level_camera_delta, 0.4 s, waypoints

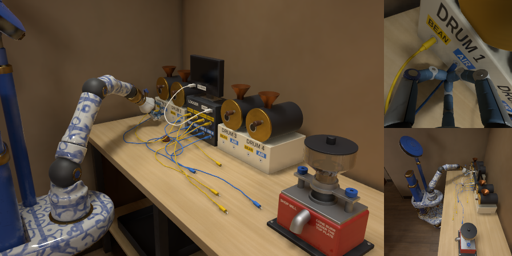R -181 554 1747, 53 66 53, 77 -11 -63, 1, tips 0 -10 133, 5 2 130, -8 6 133. Base. Camera 599, 0 34 94, 100 1 0

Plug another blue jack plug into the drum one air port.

R508500505500500500499t500514490i487493489m517489485 B500500500
